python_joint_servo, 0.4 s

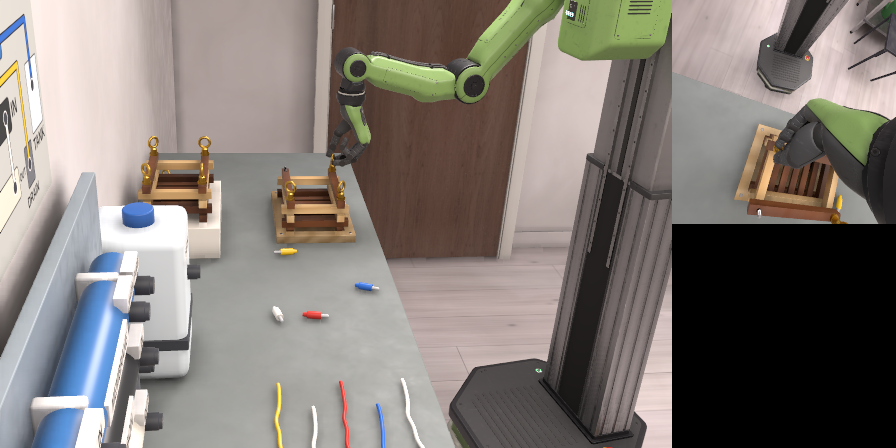R joints 36 -2 70 -106 -153, 595 -172 124, 54 -24 -81, -72 37 -59, 6, tips 16 35 126, 22 55 126, 3 57 128, -10 40 66. Torso joints 871. Base. Camera 1124 1484 784, -28 -86 -43, -96 29 5
arm.servo_j([0.623, -0.040, 1.221, -1.851, -2.668])
arm.gripper.move(0.006)
arm.move_thumb(0.016, 0.035, 0.126)
arm.move_index(0.022, 0.055, 0.126)
arm.move_middle(0.003, 0.057, 0.128)
arm.move_ring(-0.010, 0.040, 0.066)
torso.move(0.871)
base.move(0.000, 0.000, 0.000)

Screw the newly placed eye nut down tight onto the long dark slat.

arm.servo_j([0.735, -0.052, 1.017, -1.754, -1.815])
arm.gripper.move(0.000)
arm.move_thumb(0.014, 0.051, 0.120)
arm.move_index(0.021, 0.048, 0.123)
arm.move_middle(0.004, 0.048, 0.124)
